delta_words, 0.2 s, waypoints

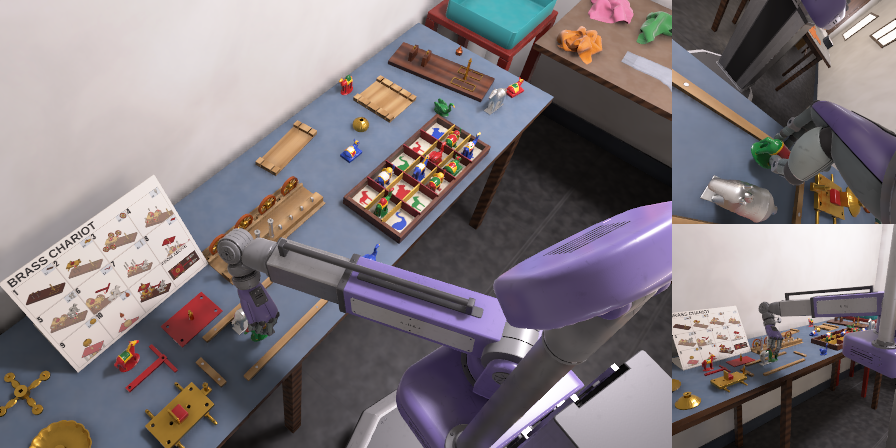R -111 1317 614, -14 98 -11, 65 1 -76, 18, tips 16 29 122, 24 63 123, 6 62 123, -8 30 73, -16 29 64. Base. Camera 1405, 4 82 57, 100 -5 0

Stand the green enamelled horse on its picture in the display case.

R right 1 up 46 away 1 tipaway 2 tipleft 4 close 15t501515495i499492498m499492496r500500500l501500501 B500500500
